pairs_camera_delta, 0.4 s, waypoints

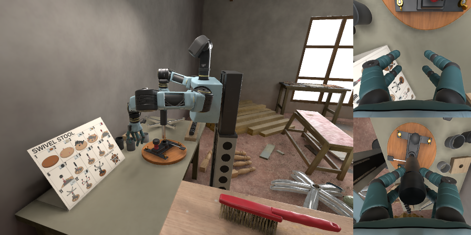R -87 -64 1153, -2 94 34, -91 -15 38, 24, tips 20 -19 130, 19 21 131, -19 22 131, -19 -21 131. L -252 151 1078, -2 94 34, 81 21 -54, 46, tips 19 31 131, 19 -31 131, -19 -31 131, -19 31 131. Base. Camera 670, 2 -94 -34

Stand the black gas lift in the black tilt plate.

R: position x=+2 y=+3 z=+3 rotation rx=+0.0 ry=+0.0 rz=-0.1 grip=-15 thumb thumb_x=-2 thumb_y=+29 thumb_z=-15 index index_x=+0 index_y=-44 index_z=-29 middle middle_x=+0 middle_y=-45 middle_z=-30 ring ring_x=+0 ring_y=+44 ring_z=-30 | L: position x=+0 y=+0 z=+0 thumb thumb_x=+0 thumb_y=+0 thumb_z=+0 index index_x=+0 index_y=+0 index_z=+0 middle middle_x=+0 middle_y=+0 middle_z=+0 ring ring_x=+0 ring_y=+0 ring_z=+0 | base forward=+0 left=+0 turn_left=+0.0
